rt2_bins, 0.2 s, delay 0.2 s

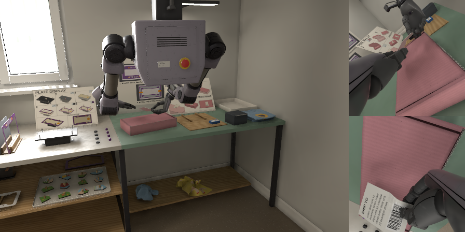R 591 -8 141, 7 98 -21, -1 -21 -98, 0, tips 15 44 123, 21 53 125, 5 52 125, -11 48 122, -28 49 109. L 588 203 117, 16 -16 -98, -38 90 -21, 29, tips 55 -104 75, 30 -143 97, 5 -153 102, -20 -145 97, -44 -122 85. Base. Camera -1141 242 610, 93 -22 -29, -23 -97 -2

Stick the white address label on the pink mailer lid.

0 128 128 128 128 128 128 255 128 128 128 128 128 128 128 128 128 128 128 128 128 128 128 128 128 128 128 128 128 176 128 128 128 128 128 128 128 128 128 128 128 128 128 128 128 128 128 128
